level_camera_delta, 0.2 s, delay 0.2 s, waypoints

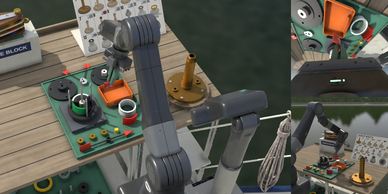R -45 1439 1324, -23 94 -26, 75 0 -66, 6. Base. Camera 1580, 5 76 65, 100 -6 0

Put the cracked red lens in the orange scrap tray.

R524574526500501500498 B501501499
